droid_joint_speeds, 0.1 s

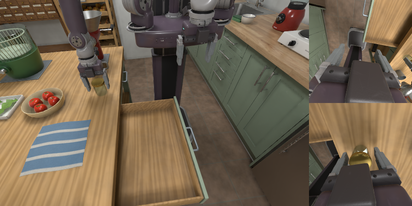R joints 56 20 45 108 38 7 -95, 239 -422 948, 8 1 -100, 4 -100 0, 80. L joints -35 16 13 111 0 40 35, 350 -15 1113, 0 0 -100, 0 -100 0, 94. Torso joints 825. Camera 799 -201 1381, -69 6 -72, 12 99 -4

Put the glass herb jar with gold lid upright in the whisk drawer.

[0.00, -0.01, 0.25, -0.22, 0.11, -0.01, -0.11, 0.15, 0.00, 0.00, 0.00, 0.00, 0.00, 0.00, 0.00, 0.00, 0.000]
